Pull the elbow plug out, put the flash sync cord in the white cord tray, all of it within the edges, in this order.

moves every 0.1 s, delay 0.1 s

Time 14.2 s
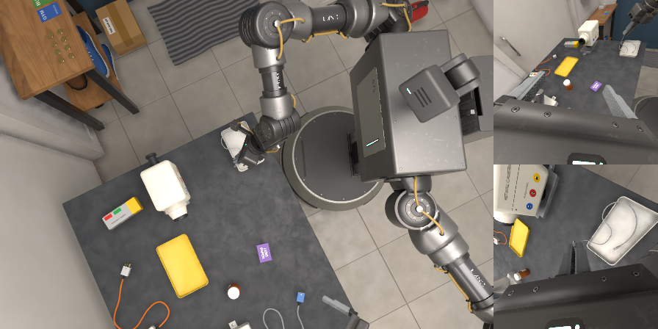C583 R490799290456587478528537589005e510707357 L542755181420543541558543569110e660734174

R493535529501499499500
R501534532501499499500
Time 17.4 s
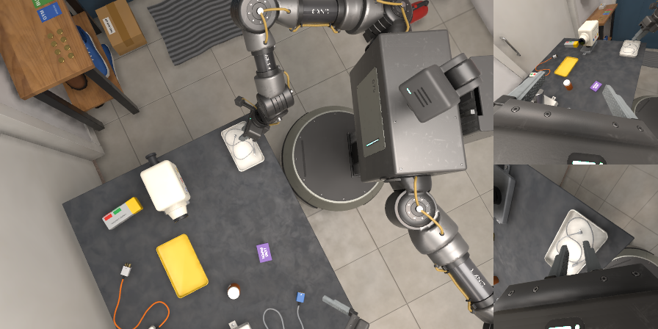C583 R497815315459589480526532591035e504714372 L542755181420543541558543569110e660734174

R521462512
R518470510
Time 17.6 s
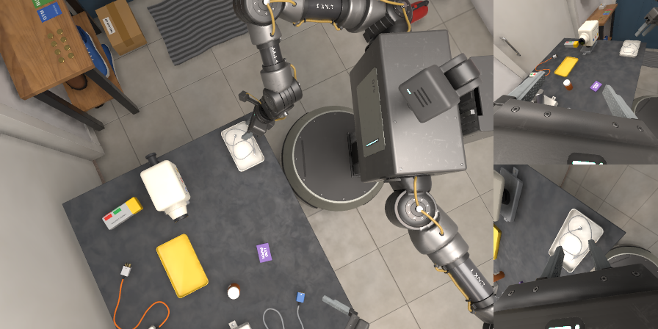C583 R501806317459589480526533591050e507706373 L542755181420543541558543569110e660734174

R511481506
hold
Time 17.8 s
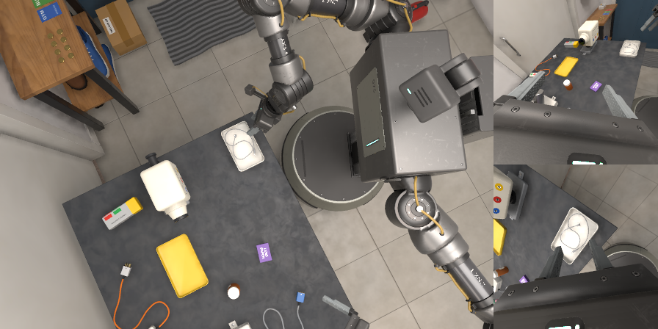C583 R505800319459589480526533591050e510700374 L542755181420543541558543569110e660734174

R500499500
hold
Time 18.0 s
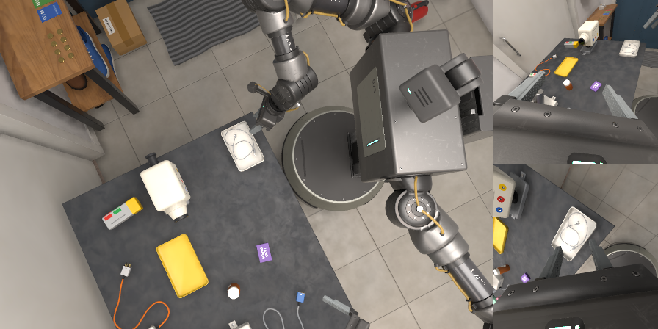C583 R506798319459589480526532591050e511698375 L542755181420543541558543569110e660734174

hold
hold
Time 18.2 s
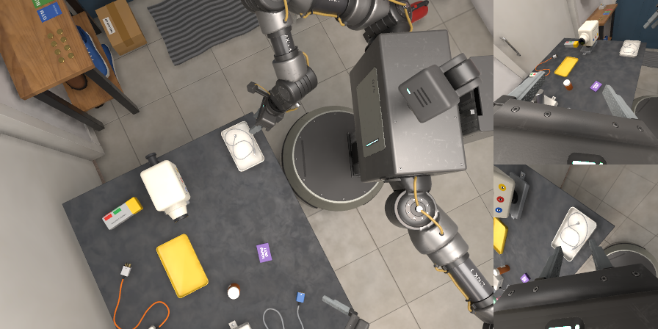C583 R506798319459589480526532591050e511698375 L542755181420543541558543569110e660734174

hold
hold
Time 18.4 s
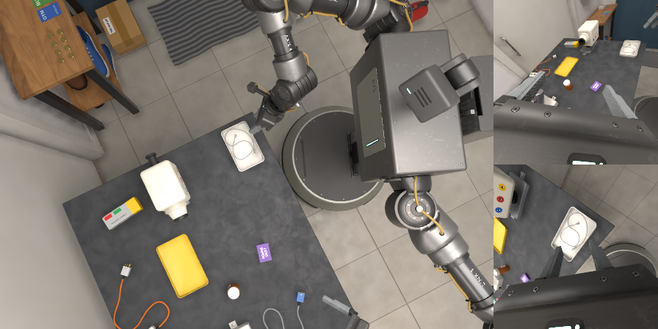C583 R506798319459589480526532591050e511698375 L542755181420543541558543569110e660734174

hold
hold
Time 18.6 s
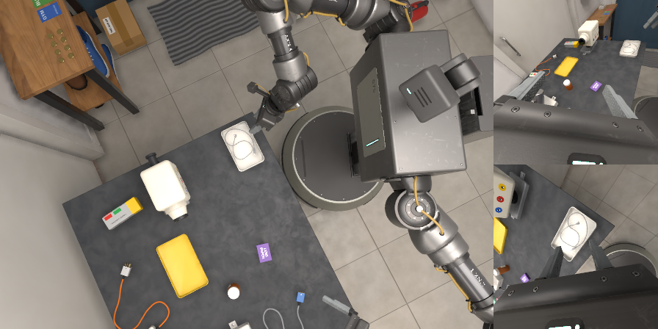C583 R506798319459589480526532591050e511698375 L542755181420543541558543569110e660734174

hold
hold
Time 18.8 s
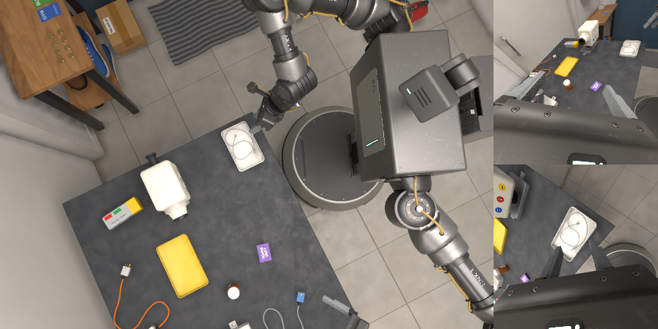C583 R506798319459589480526532591050e511698375 L542755181420543541558543569110e660734174

hold
hold
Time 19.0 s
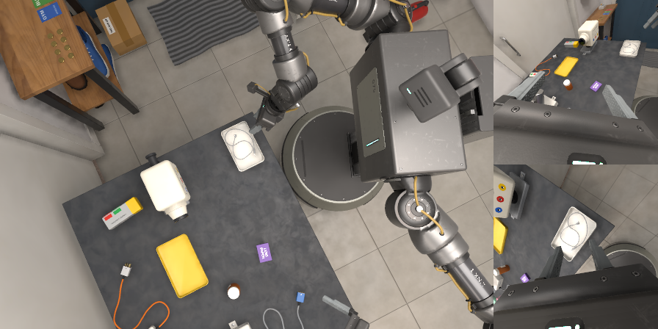C583 R506798319459589480526532591050e511698375 L542755181420543541558543569110e660734174

done
